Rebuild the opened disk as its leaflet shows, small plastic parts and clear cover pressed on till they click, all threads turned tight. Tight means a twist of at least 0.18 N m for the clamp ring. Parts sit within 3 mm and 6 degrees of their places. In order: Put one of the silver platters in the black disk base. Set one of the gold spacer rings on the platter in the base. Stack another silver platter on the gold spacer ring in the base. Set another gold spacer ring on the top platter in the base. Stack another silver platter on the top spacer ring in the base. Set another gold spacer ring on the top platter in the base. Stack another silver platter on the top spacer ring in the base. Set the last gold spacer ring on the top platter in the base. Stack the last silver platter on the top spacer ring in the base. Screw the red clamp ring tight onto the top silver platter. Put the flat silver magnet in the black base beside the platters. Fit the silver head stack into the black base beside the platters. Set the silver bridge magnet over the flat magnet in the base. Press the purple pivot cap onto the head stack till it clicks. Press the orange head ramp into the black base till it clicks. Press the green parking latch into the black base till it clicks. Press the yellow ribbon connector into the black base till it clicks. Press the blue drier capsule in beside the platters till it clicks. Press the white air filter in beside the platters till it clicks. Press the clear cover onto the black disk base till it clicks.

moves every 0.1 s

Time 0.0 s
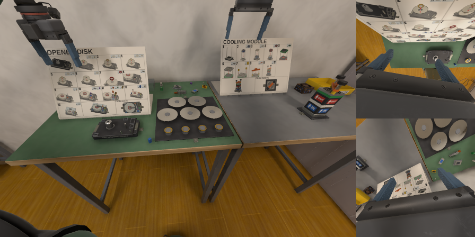C541 R566525398500600500402500517110e647489302 L398541371500600500599500483110e316522283 E509541

R501499499 L501498499
R501498498 L501497499
R501495498e496499505 L501495498e502494503
R501492498e496495505 L501492498e502490503
R500488499e496491506 L501488498e502486503
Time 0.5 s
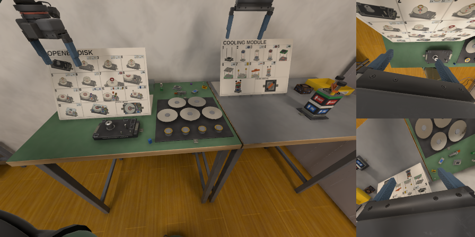C541 R566525398500600500402500517110e647489301 L398540371500600500599500483110e316523283 E509541

R501486499e497489506 L501485499e502483503
R501482499e497485506 L501482499e502480503
R501479498e497482506 L501479499e502477503
R501476498e496481506 L501476498e502475503
R501473498e496480506 L501472498e503474504
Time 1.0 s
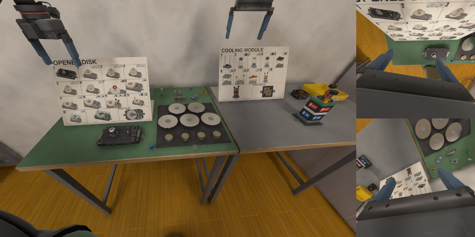C541 R566524398500600500402500517110e647489302 L399540371500600500599500483110e316523283 E509541

R501473499e495479506 L501471498e503473504
R501473499e495478506 L501473499e503472504
R501477499e496480506 L501477499e502474503
R501477498e496481506 L501477499e502475503
R501478499e496481506 L501477498e502476503
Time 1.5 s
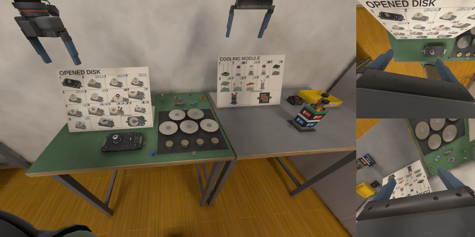C541 R566523398500600500402500517110e647489301 L399539371500600500599500483110e316523283 E509541

R501478498e496481506 L501477498e502476503
R501478498e496481506 L501477498e502475504
R501478498e496481506 L501477499e502475504
R501477499e496481506 L501477499e502475504
R501477499e496481506 L501477499e502475503
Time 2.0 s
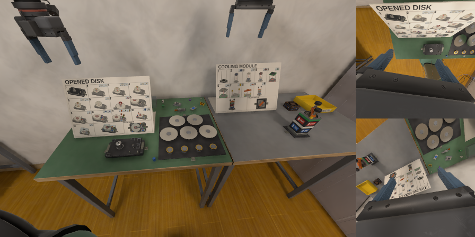C541 R566523398500600500402500517110e647489301 L398539371500600500599500483110e316523283 E509541

R501479498e496482506 L501479498e502476503
R501479498e496482506 L501478498e502476503
R501478499e496481506 L501477498e502475504
R501477499e496481506 L501476498e502474504
R501477498e496480506 L501477498e502474504
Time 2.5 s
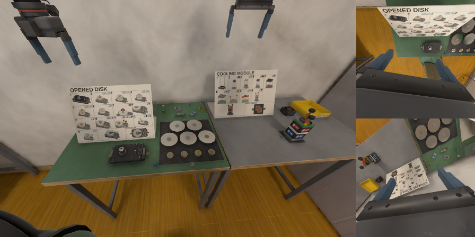C541 R566523398500600500402500517110e647489301 L398539370500600500599500483110e316523283 E509541

R501476498e496480506 L501476499e502474504
R501476498e496480506 L501476499e502473504
R501476498e495480506 L501475498e502473504
R501477499e495480506 L501476498e502474504
R501477499e495480506 L501477498e502474504
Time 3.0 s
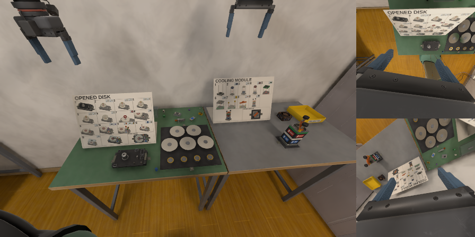C541 R566523397500600500402500517110e647489301 L398539370500600500599500483110e316523283 E509541

R501478498e496482506 L501477498e502475504
R501477498e496482506 L501476499e502474504
R501478498e496482506 L501478498e502475504
R501478498e496481506 L501478498e502475504
R501477498e495480506 L501477498e502474504
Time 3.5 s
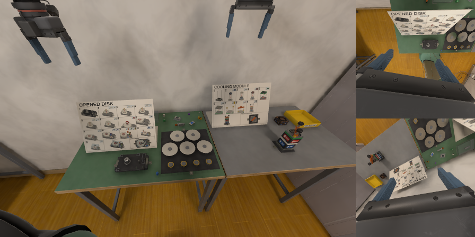C541 R566523397500600500402500517110e647489301 L398539370500600500599500483110e316523282 E509541

R501476498e495480507 L501476499e503473504
R501478498e495482507 L501477498e503474504
R502479499e496482507 L502478498e502475504
R502479499e496481507 L502478498e502475504
R501476498e495479507 L501475498e503473504
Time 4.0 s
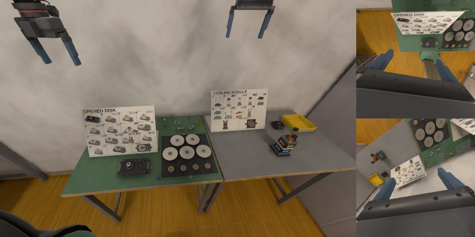C541 R566524397500600500402500517110e647489301 L399539370500600500599500483110e316523282 E509541

R501476498e495480507 L501475498e503473504
R501475498e495480507 L501475498e503472504
R501477498e495481507 L501477498e503474504
R501479498e495482507 L501478498e503475504
R501480498e495482507 L501479499e503475505
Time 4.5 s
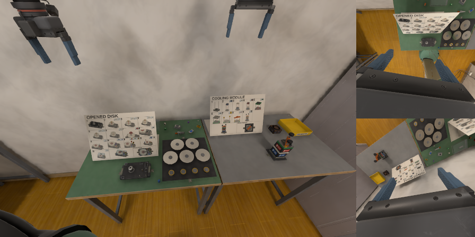C541 R566523397500600500402500517110e647489301 L398539370500600500599500483110e316523282 E509541

R501480498e496481507 L501479499e502475504
R501482498e496482507 L501482498e502476504
R502485498e496486507 L502485498e502480504
R502489498e495491507 L502489498e502484504
R501493498e495496507 L501492498e503488504
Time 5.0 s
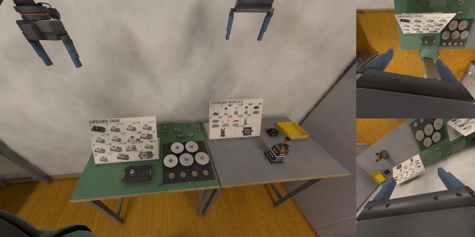C541 R566525397500600500402500517110e648489300 L399541370500600500599500483110e315523282 E509541

R501495499
hold
R501498498
hold
hold
hold
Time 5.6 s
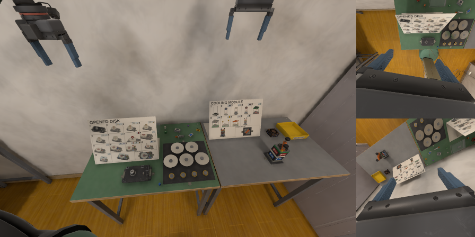C541 R566525397500600500402500517110e647489300 L398541370500600500599500483110e315523282 E509541

B500502506
B500506517
B501510530
B501514542
B501518555
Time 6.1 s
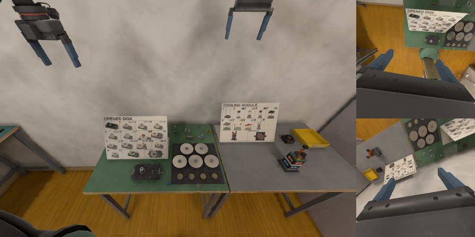C541 R565525397500600500402500517110e648488298 L398540370499600500599500483110e316523285 E509541

B500521562
B500523570
B500525577
B500526577
B500527579
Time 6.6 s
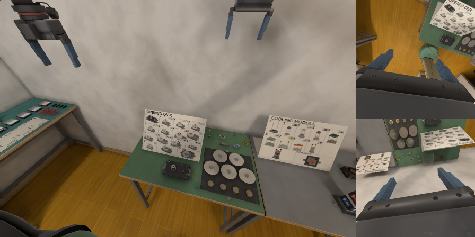C541 R566525396500600500402500517110e651488295 L398541369500600500599500483110e318524285 E509541

B500525575
B500524573
B500521564
B501518557
B501515545
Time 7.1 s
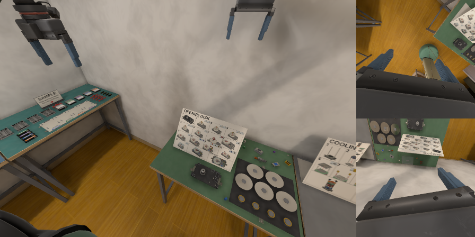C541 R567525397500600500402501517110e651489297 L399541370500600500599500483110e319523284 E509541

B500511532
B500506518
hold
hold
hold
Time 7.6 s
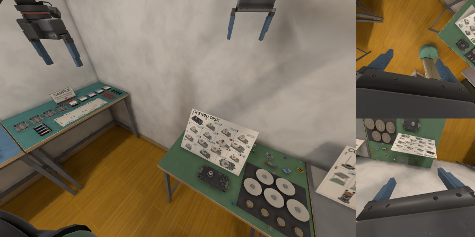C541 R567525397500600500402500517110e649489300 L400540370500600500598500483110e316522282 E509541

hold
hold
hold
hold
hold
